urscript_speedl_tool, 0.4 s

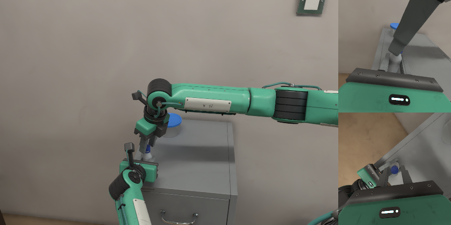R -72 572 814, -21 96 16, 59 0 81, 35. L -72 632 825, 23 26 94, 97 0 -24, 29. Camera 673, 0 48 88, 100 0 0

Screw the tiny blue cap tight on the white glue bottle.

speedl(in_tool([0.001, 0.004, 0.000, 0.44, 0.00, -1.67]), a=5) # right
rq_move(173) # right
speedl(in_tool([0.000, 0.000, 0.000, 0.00, 0.00, 0.00]), a=5) # left
rq_move(254) # left
